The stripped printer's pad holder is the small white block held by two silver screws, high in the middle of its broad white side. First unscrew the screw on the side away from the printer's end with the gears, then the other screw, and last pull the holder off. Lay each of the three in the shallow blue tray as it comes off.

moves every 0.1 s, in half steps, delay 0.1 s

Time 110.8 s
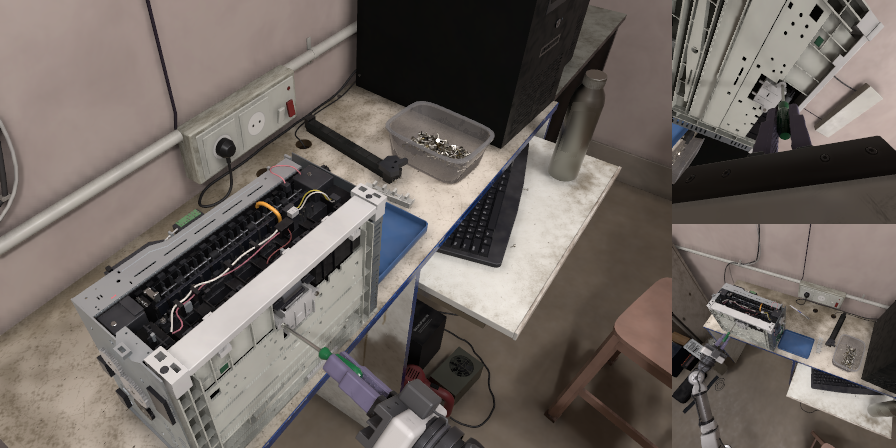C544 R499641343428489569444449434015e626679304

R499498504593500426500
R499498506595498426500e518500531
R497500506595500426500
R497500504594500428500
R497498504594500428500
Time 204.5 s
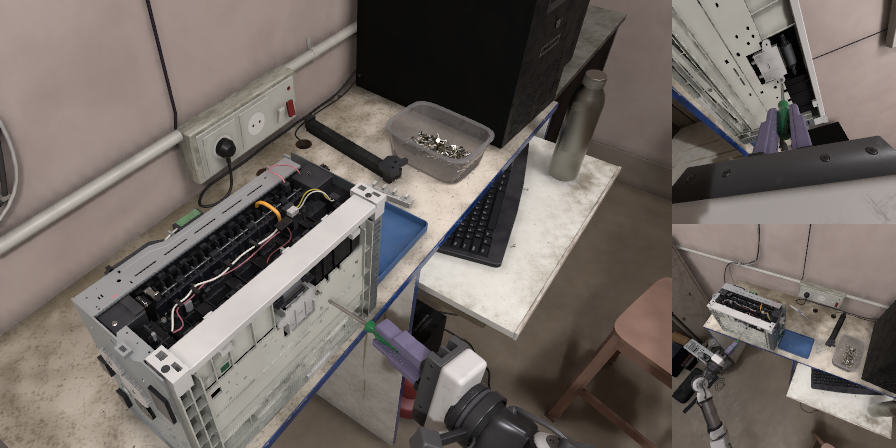C544 R514642353435503576511401513015e633679314

hold
R493500505504500497500
R486500512507500495500
R484500514
R487500510
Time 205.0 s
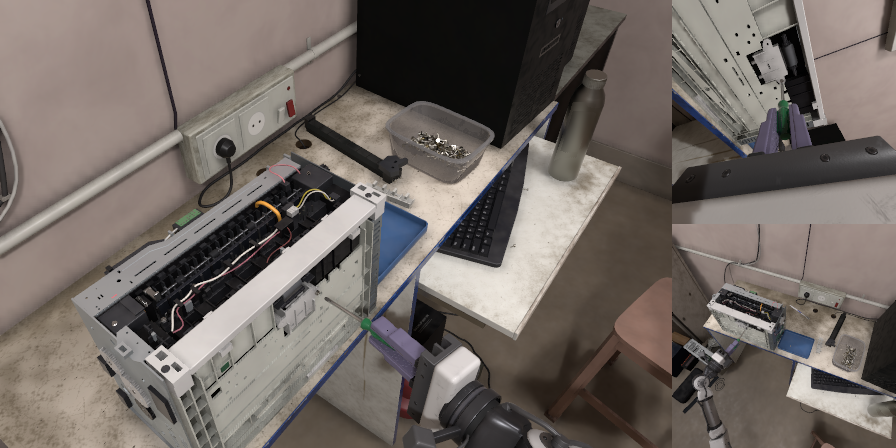C544 R512642355436502576508401510015e631679311

R493500505
hold
hold
R498498502
R495498505498500502500
R496500503489500511500
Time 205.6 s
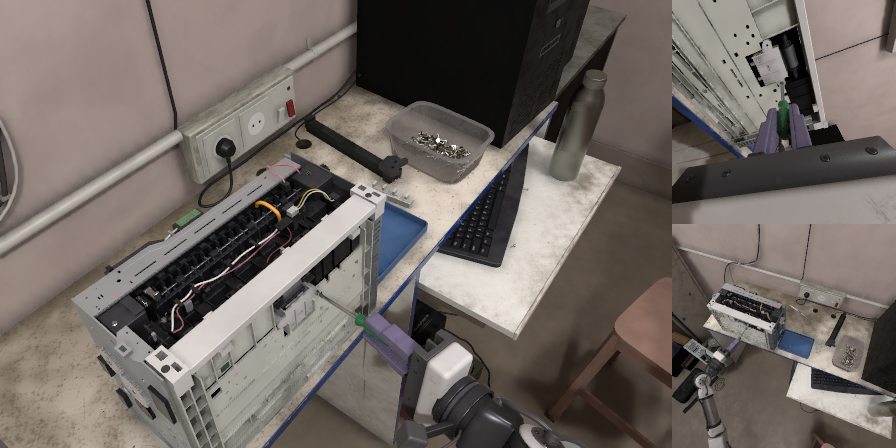C544 R510641356436502576509401510015e629679309

R498500502482500514500
R498500502507500493500
R498500502532500474500
R498502502511500493500
R498502502477500519500
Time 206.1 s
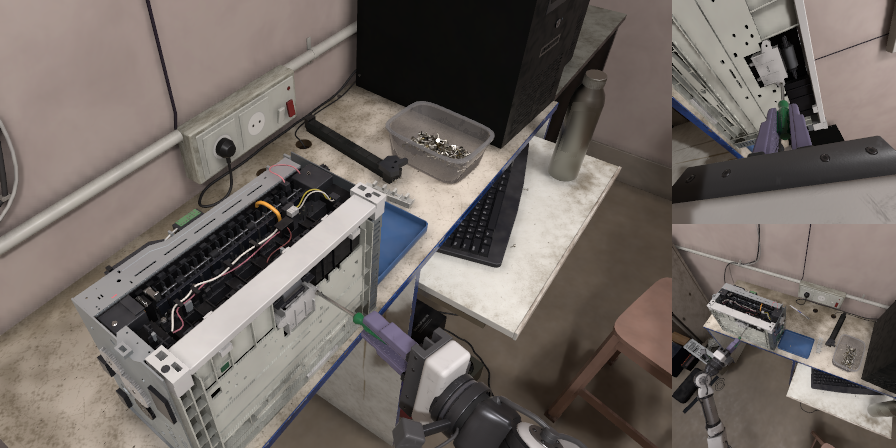C544 R510641356436501577504400504015e629679309

R498500502489500509500
R499500504518500484500
R497500504516498488500
R495500505498498502500
R496500503491500507500
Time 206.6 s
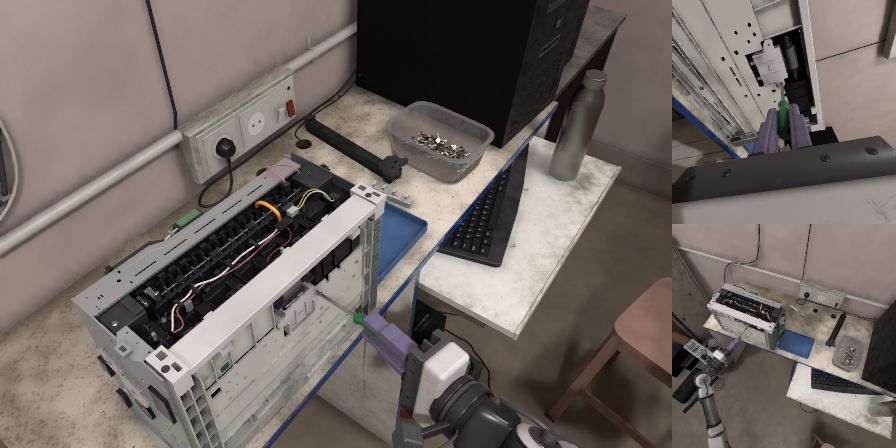C544 R510641356436502577506400507015e629679309

hold
hold
R497502504486500512500
R497502504480500517500
R500500502509500495500
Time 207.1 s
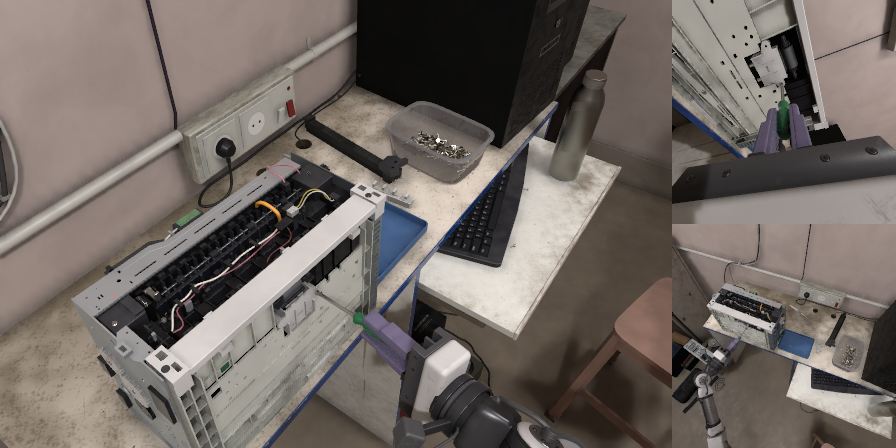C544 R510641356436504577513402516015e629679309

R498500502536500471500e507500505
R498502502509500491500
R498502502473500523500
R498504502491500507500
R498504502527500477500
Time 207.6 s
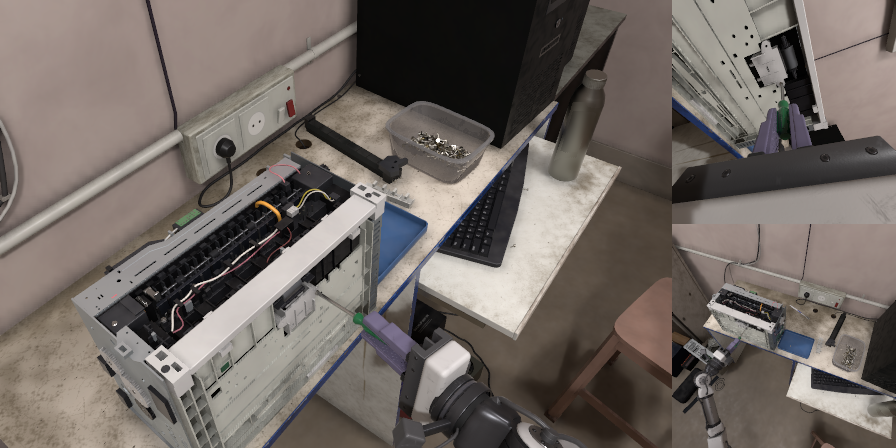C544 R510641356436503577514402515015e629679309

R500504502507500493500
R500502502471500520500
R499500504491498505500
R500500502527500477500e506502503
R500500500509500493500
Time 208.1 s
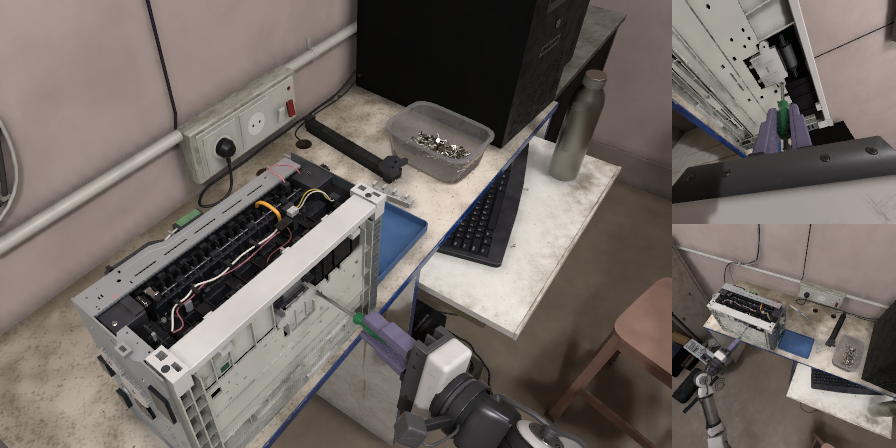C544 R510642356435502576508401509015e630679310

R500498500471502524500
R498498502478500517500
R498498502507500493500
R498498502516500488500
R498500500509500495500
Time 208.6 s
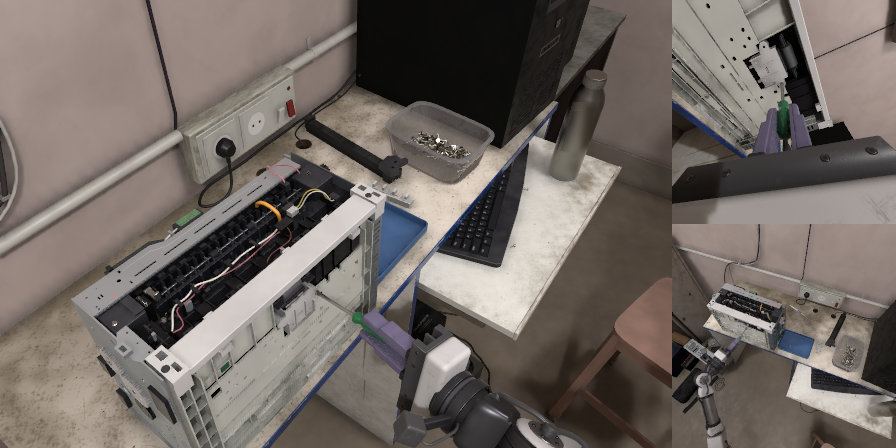C544 R510641356436503577509401512015e629679308

hold
hold
R498500502536498471500
R497500504572498441500e515500520
R497500504590498427500
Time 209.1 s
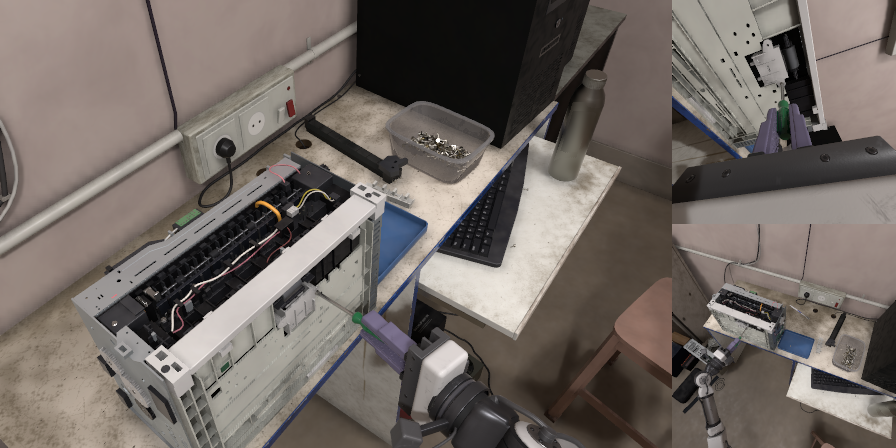C544 R510641356436499577494400494015e630679311

R499502504591498425500e527498538
R499502504591500425500
R499502506591500425500
R499502506591500423500e529488556
R501504508591502423500
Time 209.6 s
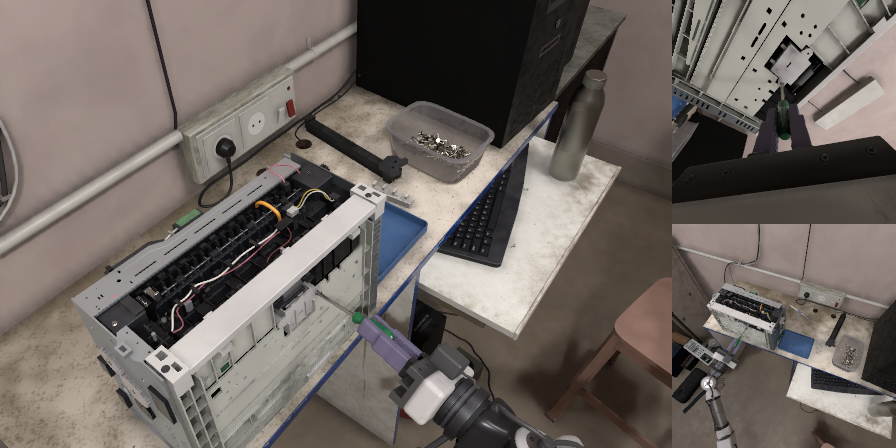C544 R510641356429484568443457430015e638678324

R501504508591502425500e525480568
R503504508591504425500e522476578
R503504510591504425500e515468585
R503504510593506426500
R502502512593506426500
